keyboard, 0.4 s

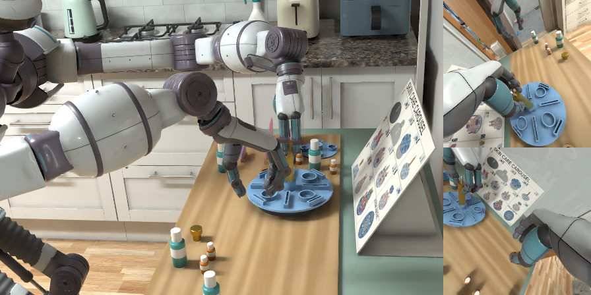R 18 607 1096, -1 100 0, 99 1 14, 38, tips 21 29 153, 34 87 155, 9 87 155. L 112 655 1384, 0 100 2, -6 -2 100, 24, tips 23 -36 153, 34 -80 154, 8 -80 154. Base. Camera 821, -4 42 90, 100 8 0

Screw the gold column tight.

L> q34
